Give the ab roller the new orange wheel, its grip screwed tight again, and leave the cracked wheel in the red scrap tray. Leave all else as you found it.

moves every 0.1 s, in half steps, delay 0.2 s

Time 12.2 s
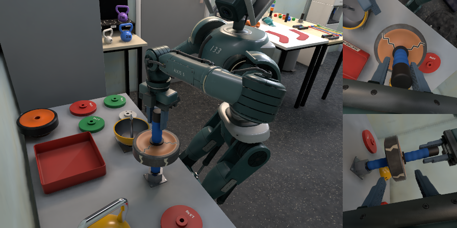C533 R493639450503500400500400500062e494633581 L494619421500600500569500427042e544560365

L498500499500610500500
L500500500500610500500
L500502500501608498500e497510497
L500500500501608498500
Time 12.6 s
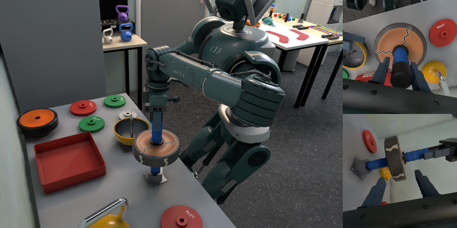C533 R493639450503500400500400500062e494633581 L494619421500600500494500400042e544562365

L500500500500610500500
L500500500500610500500e498506499
L500500500500608500500
L500500500500608500500
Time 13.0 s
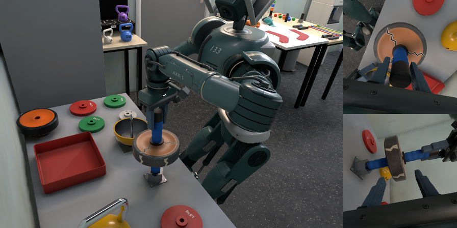C533 R493639450503500400500400500062e494633581 L494620421500600500422500437042e543565364

L500500500500608500500e500506497
L500500500500608500500
L500500500500610500500
L500500500500610500500e498506499
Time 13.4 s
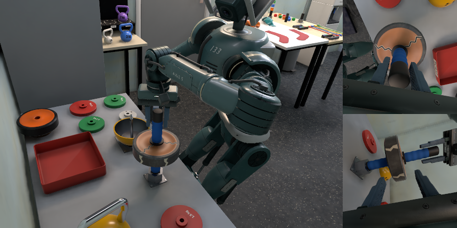C533 R493639450503500400500400500062e494633581 L494620421500600500401500513042e543566364

L500500500501606498500
L502500501501594498500
L500502500500578500500
L500500500500546500500
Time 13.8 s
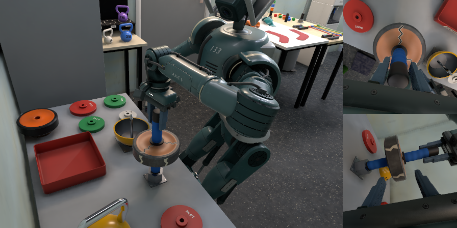C533 R493639450503500400500400500062e494633581 L494620421501600500440500580042e542568364

L500500500500516500500
hold
L500500500500500500460
L500500500500498500460
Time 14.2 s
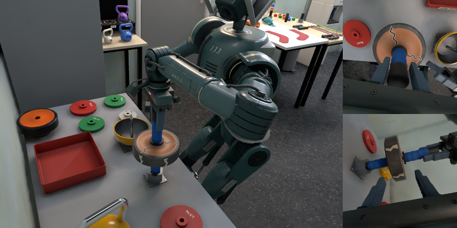C533 R493639450503500400500400500062e494633581 L494620421500600500466500594042e542569363

L500500500500498500464
hold
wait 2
L500500500500468500500e504488501
L500500500500434500500
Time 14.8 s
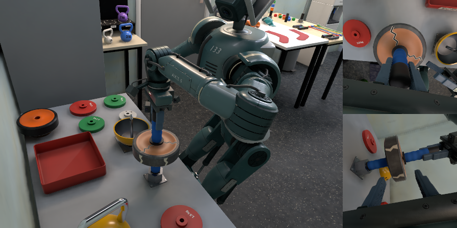C533 R493639450503500400500400500062e494633581 L494620421500600500465500594032e542569363

L500500500500412500500
L500500500500400500500
L500500500500392500500e503490503
L500500500500390500500
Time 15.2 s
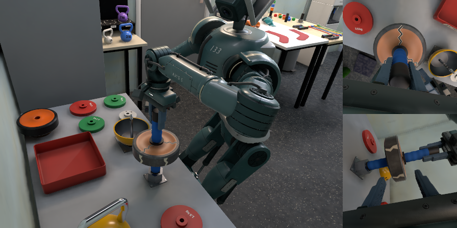C533 R493639450503500400500400500062e494633581 L494620421500600500430500572032e542568364

L500500500500390500500
L500500500500392500500
L499500502500392500500e500490503
L499500502500390500500
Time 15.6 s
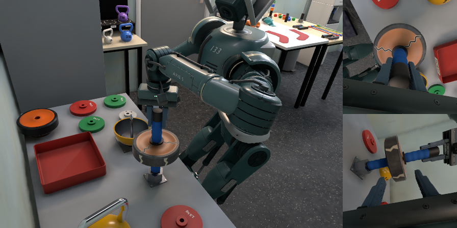C533 R493639450503500400500400500062e494633581 L494620421500600500400500498032e543566364

L499500502500390500500e503486503
L500500500500390500500
L500500500500392500500
L500500500500392500500e503490503
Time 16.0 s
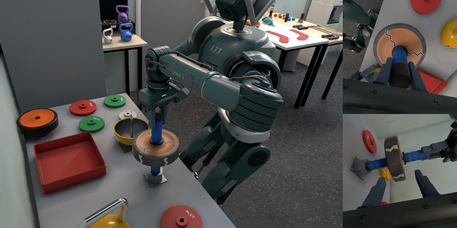C533 R493639450503500400500400500062e494633581 L494619421500600500433500425032e543564364

L499500502500392500500
L499500502500390500500
L500500500502390501500e506488502
L500500500502392501500
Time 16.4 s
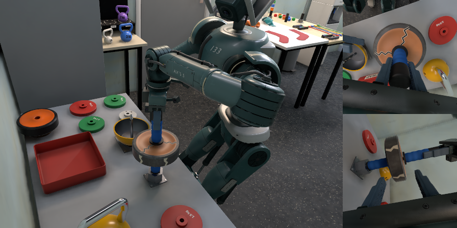C533 R493639450503500400500400500062e494633581 L494619421500600499509499400032e544562365

L500500503502392501500
L499500502502392501500e505488504
L499500502502390501500
L499500502502392501500
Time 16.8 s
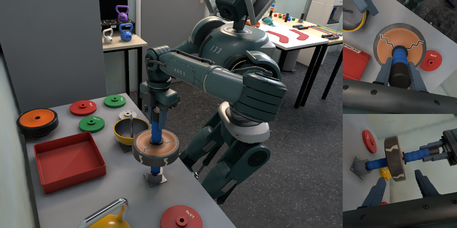C533 R493639450503500400500400500062e494633581 L494619421500600499579499438032e544560366

L499500502502404501500
L499500502502422501510e506490502
L499500502502454501500
L500500500
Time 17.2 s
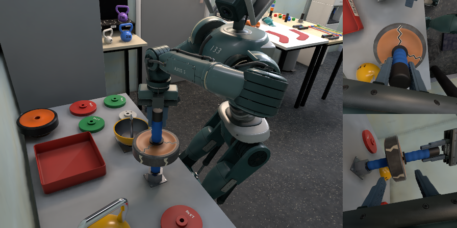C533 R493639450503500400500400500062e494633581 L494619421500600499599500511032e545557366

hold
L501500498500506500500
L500500500500532500500
L500500500500562500500
